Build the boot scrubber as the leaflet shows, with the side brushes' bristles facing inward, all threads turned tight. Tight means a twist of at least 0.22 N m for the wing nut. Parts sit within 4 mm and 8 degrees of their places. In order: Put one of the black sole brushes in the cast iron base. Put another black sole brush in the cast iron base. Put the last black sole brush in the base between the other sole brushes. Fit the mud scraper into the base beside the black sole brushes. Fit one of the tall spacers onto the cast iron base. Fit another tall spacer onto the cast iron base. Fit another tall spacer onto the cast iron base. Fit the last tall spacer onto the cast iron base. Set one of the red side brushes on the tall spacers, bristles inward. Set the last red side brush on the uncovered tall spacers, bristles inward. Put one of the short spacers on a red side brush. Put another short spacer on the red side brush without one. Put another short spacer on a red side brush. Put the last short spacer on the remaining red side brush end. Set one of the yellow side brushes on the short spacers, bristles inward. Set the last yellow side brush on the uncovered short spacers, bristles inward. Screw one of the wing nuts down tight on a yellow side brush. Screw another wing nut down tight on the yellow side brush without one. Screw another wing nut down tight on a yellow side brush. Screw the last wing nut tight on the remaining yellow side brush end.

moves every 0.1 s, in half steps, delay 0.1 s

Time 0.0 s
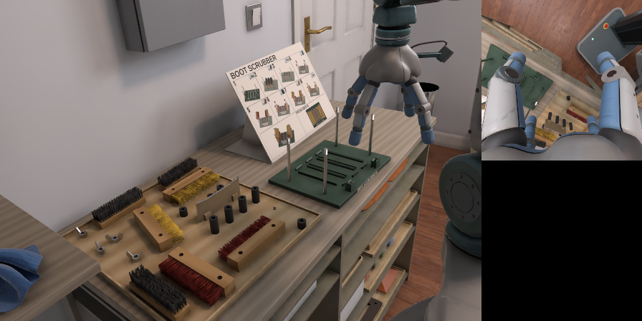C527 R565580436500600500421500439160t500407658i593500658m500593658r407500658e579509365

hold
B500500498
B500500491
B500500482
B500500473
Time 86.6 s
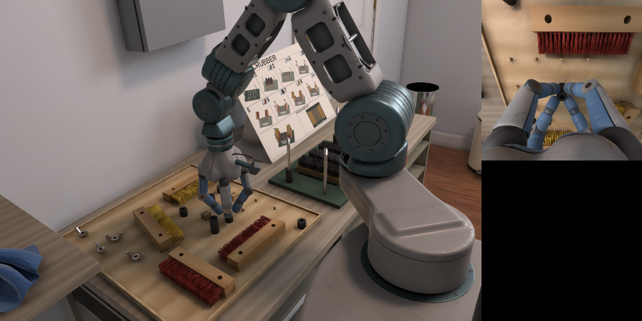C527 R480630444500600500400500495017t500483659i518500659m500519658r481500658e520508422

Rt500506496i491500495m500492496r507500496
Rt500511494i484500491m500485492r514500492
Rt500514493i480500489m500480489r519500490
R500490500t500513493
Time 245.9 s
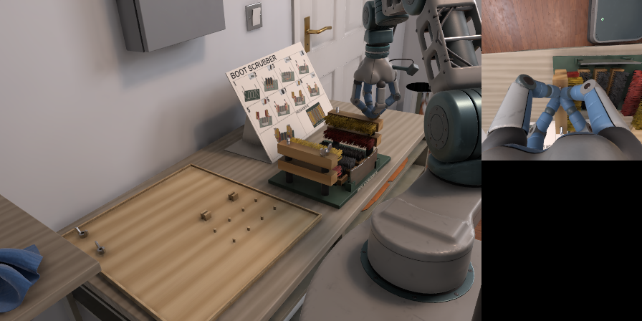C527 R583605509500600500400500506005t500484648i509500652m500508652r486500654e584518440

R501500499501612499500e497496500
R501498499501612499500
R501498499500612500500
R503500497500612500500
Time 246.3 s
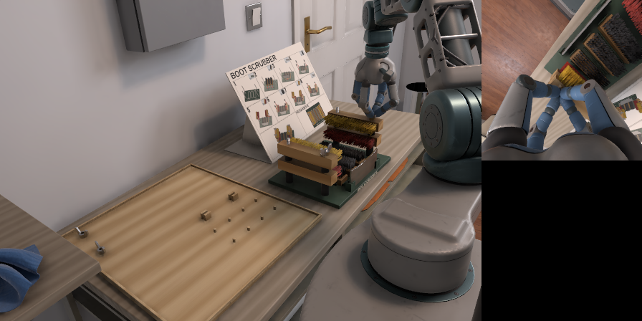C527 R583605509500600500429500570005t500483648i509500652m500508652r486500654e583517440

R502498496499610499500
R502498496499610499500
R502500496500612500500r528500478e499498501
R500500494500612500500
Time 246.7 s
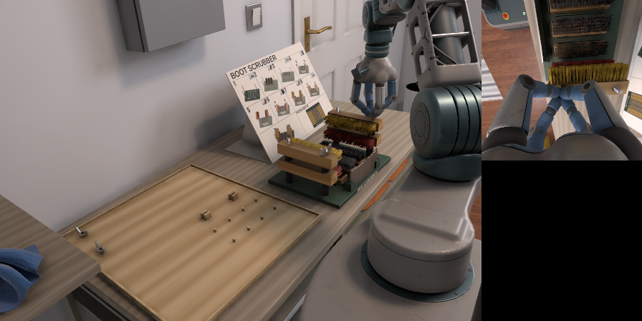C527 R583605509500600500512500599006t500483648i508500652m500508652r490500653e581515441

R500500494499612501500
R499500496497612500500
R499500496497610500500
R499500496499610499500m500473478
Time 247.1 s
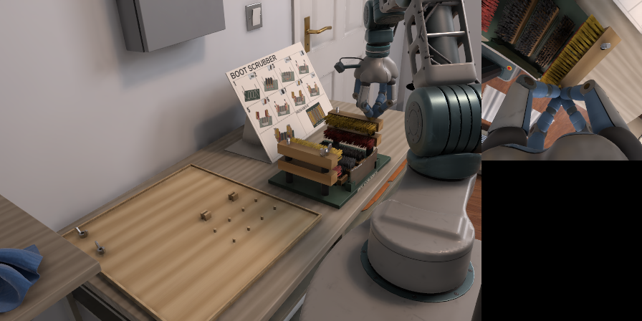C527 R583605509500600500574500567006t500483648i508500652m500508652r490500652e580515442

R498500494500612500500e496496498
R498500494500612500500
R496500496499612501500
R496500496499612501500t500502499
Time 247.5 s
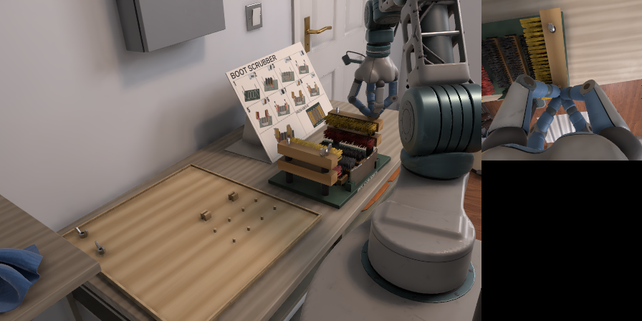C527 R584605509500600500598500483007t500483649i508500652m500509652r490500652e578514442

R496500496499612501500
R495502497499604499500
R495502497497566500500i479500483
R495502497499526501500e503502500
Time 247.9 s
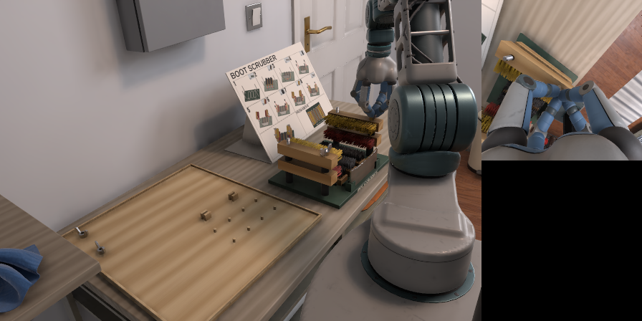C527 R584605509500600500565500424008t500482649i504500649m500509653r491500652e576512442

hold
hold
R495504497497502500500m500471476
Rm500470476
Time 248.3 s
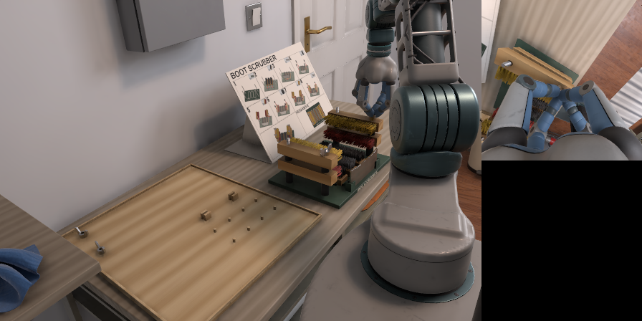C527 R584605509499600500556501417009t500482649i504500649m500511653r491500652e576513442

Rt500508497i474500481m500465474r531500477
R496504496499514501500
R496504496499538501500t500507497i475500482m500466475r531500478
R496506496497542500500t500505498i476500484m500467477r529500481
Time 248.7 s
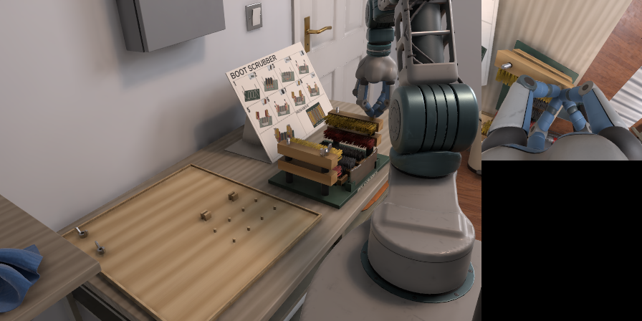C527 R584604509499600500551501414009t500483650i504500650m500511655r491500653e576513442

R496508496497526500500t500503499i480500487m500470480r525500484
Rt500502500i480500488m500471481r524500485
Ri480500486m500471480r525500483
Rt500504498i479500485m500470478r526500482
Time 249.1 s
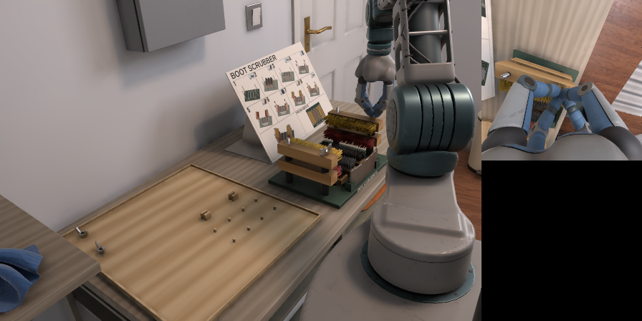C527 R584604509500600500537501407010t500483650i505500652m500511657r491500654e575512442

R493510495499500501500t500504498
R493508495497492500500t500501501i488500492m500479486r517500489
R495504497497482500500t500496505i506500501m500499496r498500499
R495502497497480500500t500492507i519500505m500513501r484500503
R496498496499482501500t500491506i520500505m500514501r483500503
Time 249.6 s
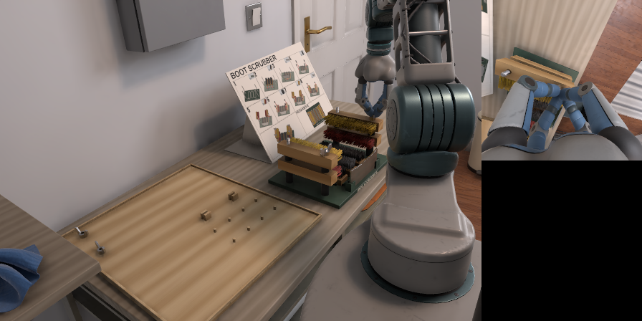C527 R584604509500600500541500409010t500483651i505500652m500511656r492500654e575512442

R496490496t500494504m500514502
R497480497500496500500t500498501
R497478500i503500501m500503501
R499482501500492500500t500501499
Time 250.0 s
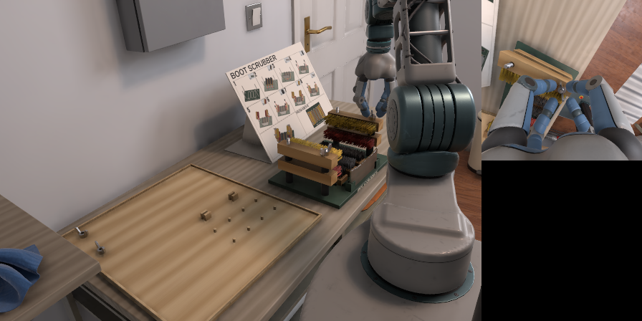C527 R583602508499600500550500414034t500473658i524500657m500526657r475500657e575512441

R500490500500462500500m500499500
R500496500500430500500
R500498500500412500500e514504498
R500500500500410500500
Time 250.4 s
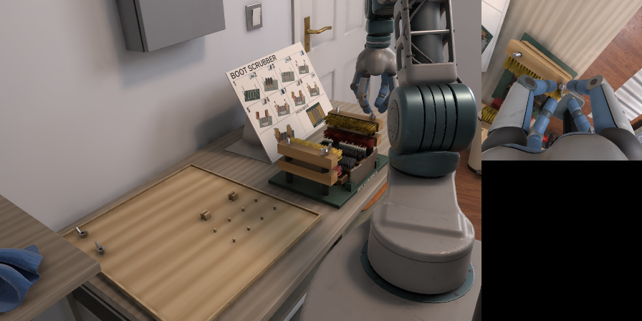C527 R583599509500600500571500430033t500474657i526500657m500526658r474500657e575511441

R501500499500410500500
R500500500500408500500
R500500500499408501500
R501500501500410503500
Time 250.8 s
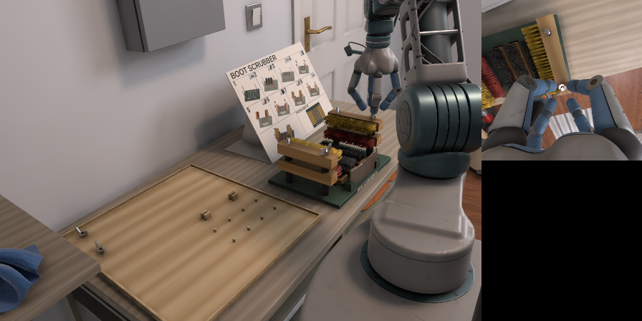C527 R583599508500600499598500481033t500474657i526500658m500526658r474500657e578512440

R500502500501410501500
R500502500500416500500
R500512500500446500500
R500526500e510510505
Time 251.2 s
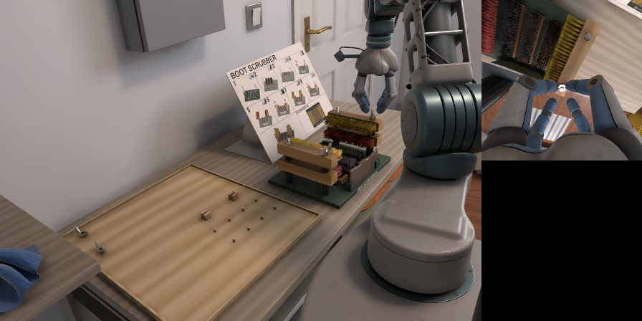C527 R583599509500600499586500551033t500474657i526500658m500526658r474500657e579513440

R500530500
R500524500500500500500
R497512500
R499504499
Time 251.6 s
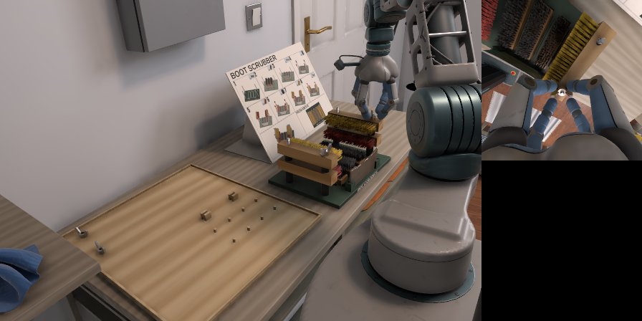C527 R583604509500600499581500559033t500474657i526500658m500526658r474500657e580515441

hold
hold
hold
R501500501500498500500t500505500i495500500m500495500r504500500
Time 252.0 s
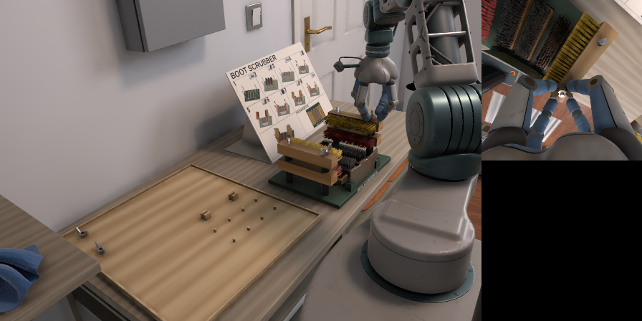C527 R583605509500600499581500559033t500474657i526500658m500526658r474500657e580515441

R503500503
R501500501500500500500i495500500m500495500r504500500
R500500500500510500500t500505500i495500500m500494500r504500500
R500500500500538500500i496500500r504500500
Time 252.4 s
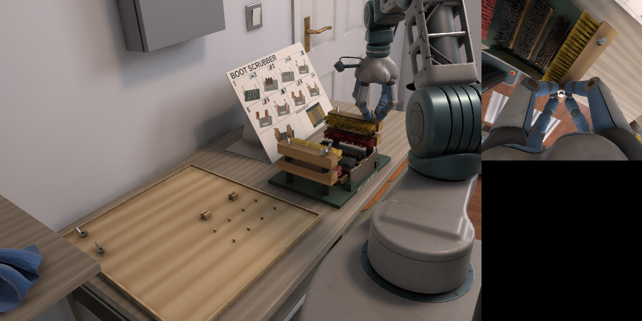C527 R583605509500600499581500559023t500479657i521500658m500521658r478500657e580515442

R500500500500562500500t500502499i496500498m500496498r503500499
R500500500500548500500t500508496i486500493m500487493r513500494
Rt500500501i499500500m500499500r502500500
R500500500501504499500t500499501i498500500r503500500
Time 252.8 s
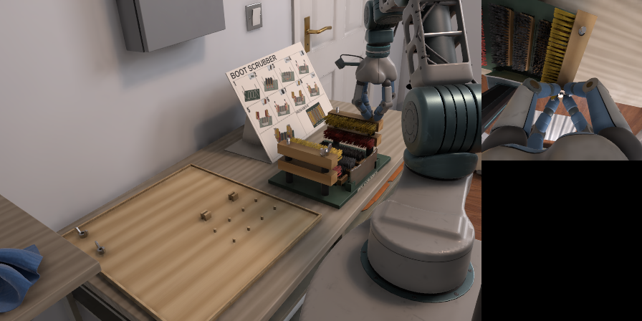C527 R583605509500600499595501531008t500486655i519500657m500513655r480500657e579514442

Ri498500499r502500499
R500500500500502500500t500503498i491500496m500496498r508500496
Rt500499500i497500499m500502500r503500499
Rt500499501m500502501r503500500
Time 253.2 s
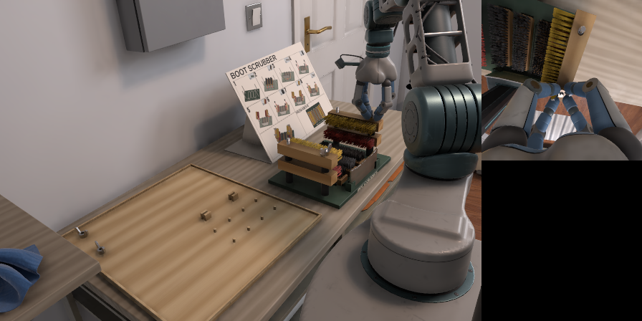C527 R583605509500600500595500531013t500484657i519500658m500515657r480500657e579514442

R500500500500512500500r504500500
R500500500500528500500i496500499
R500502500500532500500r505500499
R500502500i494500498r506500498
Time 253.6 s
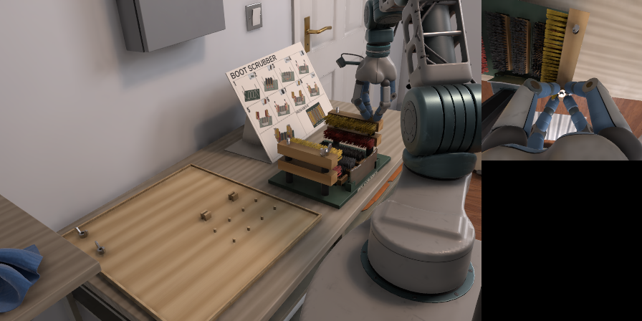C527 R583605509500600500598500521016t500482658i521500659m500517658r480500659e579514442

Rr507500498
Ri493500497r507500497
Ri492500497
R500502500500502500500t500495500i497500497m500505500r503500497
R500502500500478500500r502500497
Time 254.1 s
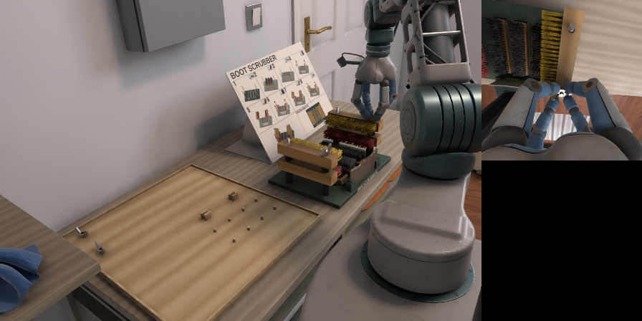C527 R583605509500600500598500518016t500482658i520500659m500518658r480500659e579514442

R500500500500454500500i498500497r502500497
R500482500500464500500
R500466500500486500500i499500498r500500498
R500464500i501500499r497500501
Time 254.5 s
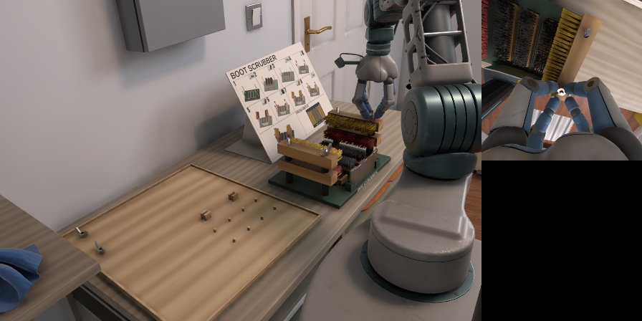C527 R584604509500600499592500540026t500478658i519500656m500522658r481500656e579514441

R500472500i503500501r496500502
R500482500
Ri503500502
hold
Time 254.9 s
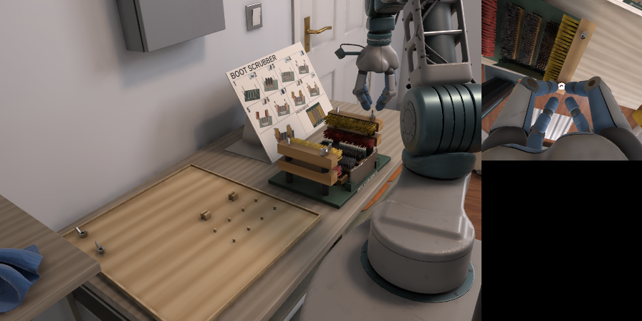C527 R584597509500600500591500541026t500478658i521500656m500522658r478500657e579512440

hold
R494482500t500488500i512500500m500512500r488500500
R485466495500496500500i512500500r487500500e499492484
R457468479500486500500
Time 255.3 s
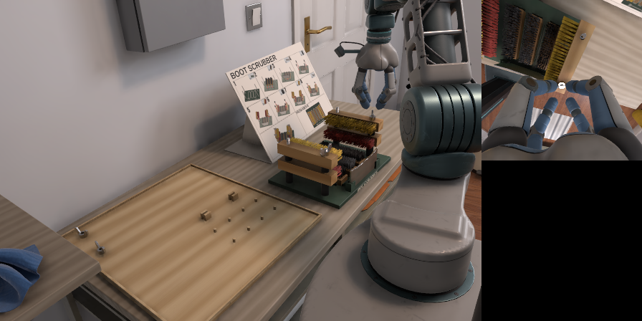C527 R583596509500600499591500541030t500475658i524500657m500524658r476500658e579512440

R427482463500476500500i505500500r495500500
R405496453499470501500
R398506452499468501500
R400512450499468501500
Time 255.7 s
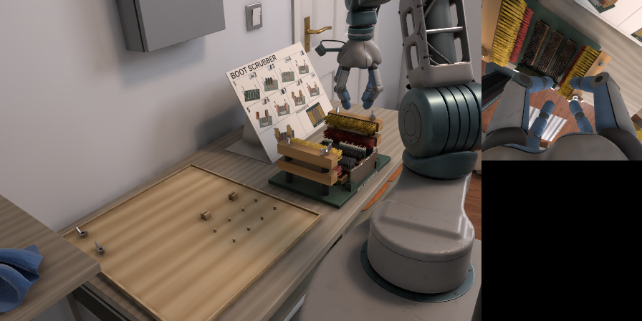C527 R570592502500600500584500554049t500466658i534500657m500534658r466500658e574508433

R398514452499468501500
R397514450499468501500
R398514452497468503500
R398512452497468503500e472498487
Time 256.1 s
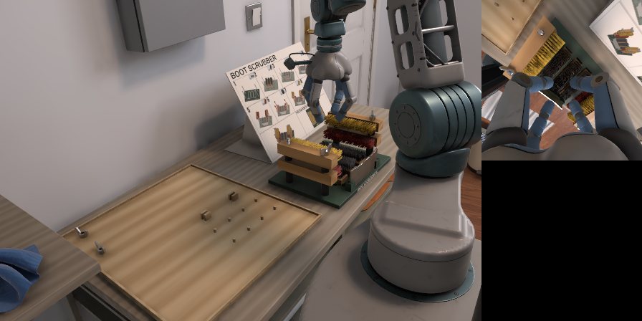C527 R545595490499600499567501574050t500466658i534500657m500534658r466500658e566504427

R398512452500468503500
R400512450500468503500
R397514450500466503500
R395514451500466503500
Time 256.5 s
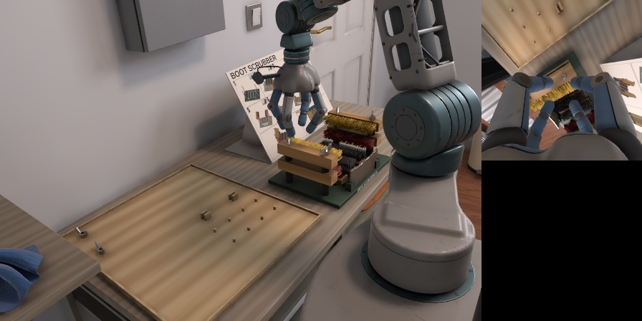C527 R524598480498600498547502588050t500466658i534500657m500534658r466500658e559504424

R400514450497468503500
R400512450497468503500
R398512452500468503500
R398512452500468503500
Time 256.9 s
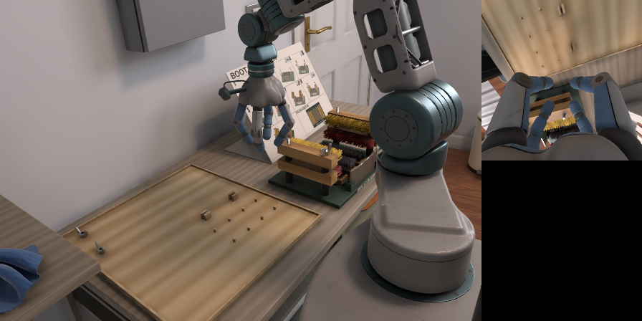C527 R502601469498600497525504597050t500466658i534500657m500534658r466500658e549504424

R397514450500468503500
R398514452500468503500
R398514452501468504500e441516499
R397512450501468504500e438520499
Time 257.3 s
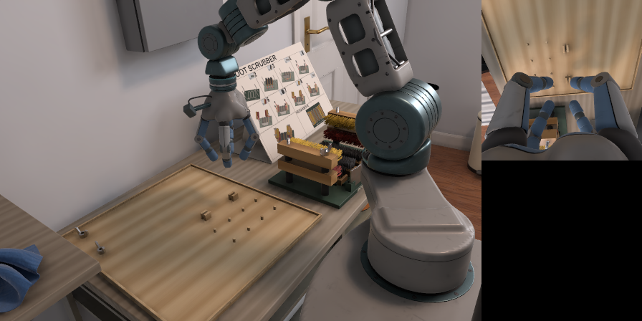C527 R480604459497600496501504600050t500466658i534500657m500534658r466500658e536506424

R400512450500468503500
R400514450500468503500
R398514452500468503500
R398514452501468504500
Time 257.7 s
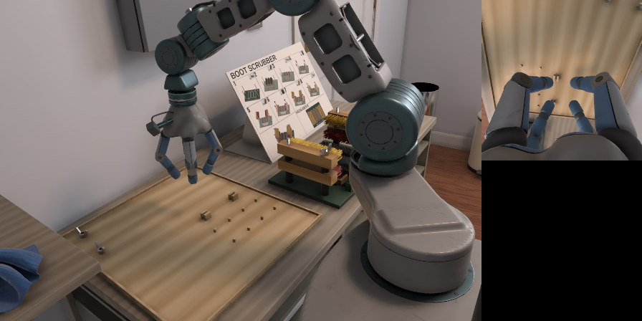C527 R462606449497600496481504598050t500466658i534500657m500534658r466500658e522510423

R398514452501468504500
R398514449501468504500
R400512450501468504500
R398512452501468504500
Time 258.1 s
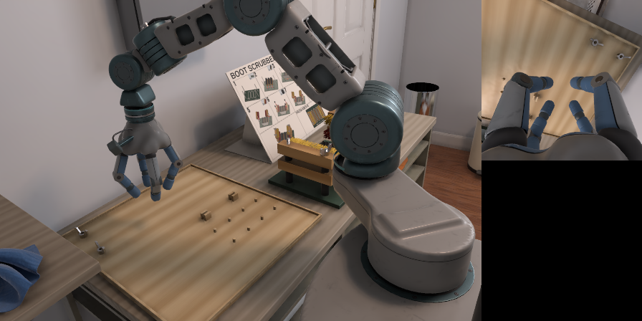C527 R440609439496600495458503591050t500466658i534500657m500534658r466500658e505516420

R399516453501468504500e423546483
R402526453501470504500e425552481
R412538458501472504500
R435552469501480504500
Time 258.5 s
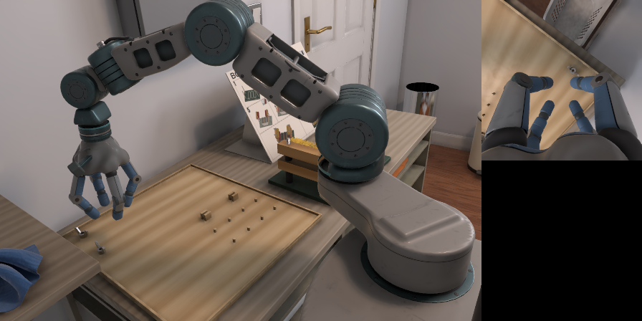C527 R416614427495600494436501577050t500466658i534500657m500534658r466500658e488525416

R463562482501488501500
R486552494
R496536498
R500518500500500503500
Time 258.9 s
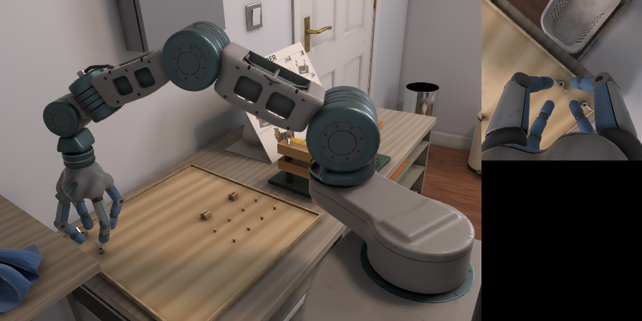C527 R409625424495600494430501572050t500466658i534500657m500534658r466500658e478534414

hold
hold
R500500500
hold
R500506500
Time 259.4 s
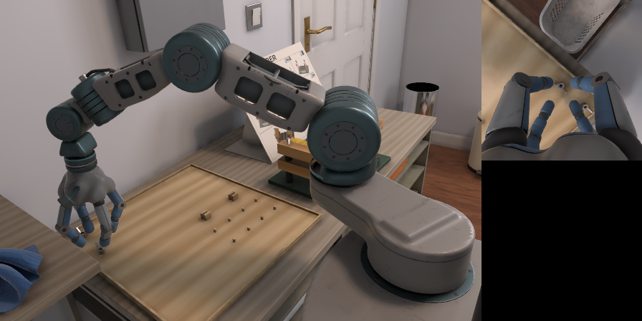C527 R409626424494600494430500571050t500466658i534500657m500534658r466500658e478534414

R500514500500498500500
R500524500
R500530500
R500528500
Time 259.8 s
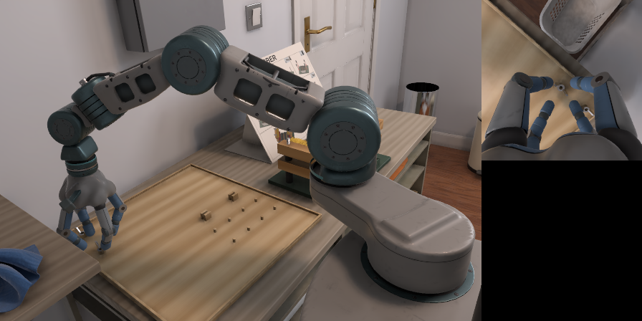C527 R409629424494600494429500571050t500466658i534500657m500534658r466500658e478536414

R500522500
R500514500
hold
hold
